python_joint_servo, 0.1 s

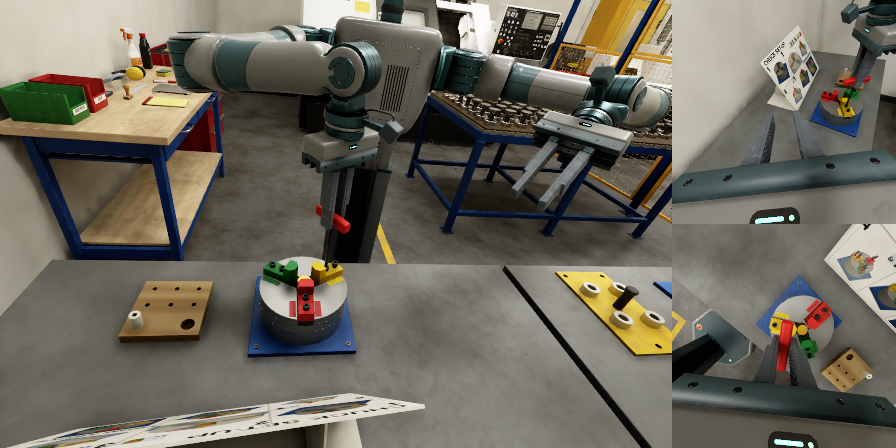R joints 89 22 -81 90 -91 98 21, 638 -67 236, 0 0 -100, 73 -68 0, 17. L joints 88 69 -80 119 -96 41 10, 658 247 352, 61 -57 -54, -68 -73 0, 32. Torso joints 818. Base. Camera 1147 -49 567, -83 -2 -56, -10 99 12
right.servo_j([1.550, 0.376, -1.420, 1.574, -1.591, 1.712, 0.371])
right.gripper.move(0.017)
left.servo_j([1.531, 1.204, -1.397, 2.072, -1.676, 0.707, 0.177])
left.gripper.move(0.032)
torso.move(0.818)
base.move(0.000, 0.000, 0.000)

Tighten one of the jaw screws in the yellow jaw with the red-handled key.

right.servo_j([1.553, 0.374, -1.423, 1.573, -1.589, 1.712, -0.230])
right.gripper.move(0.000)
